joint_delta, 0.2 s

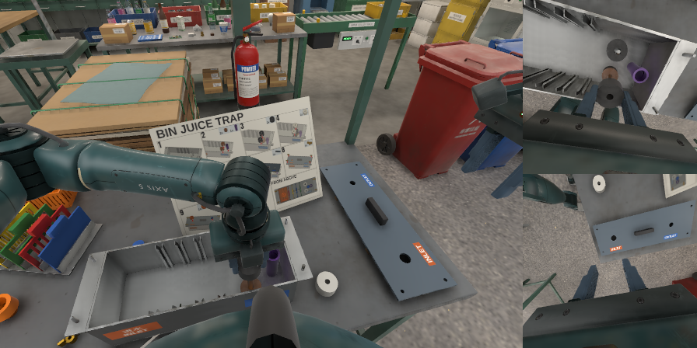R joints 101 72 -82 115 -79 106 -60, 382 -329 316, 0 0 -100, 97 26 0, 44. L joints 80 23 -94 120 -102 89 -67, 320 33 139, 0 1 -100, 26 -96 -1, 41. Torso joints 489. Base. Camera 111 2 571, 72 2 -69, 3 -100 0

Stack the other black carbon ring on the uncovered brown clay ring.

L495500495498492495498490 B500500500
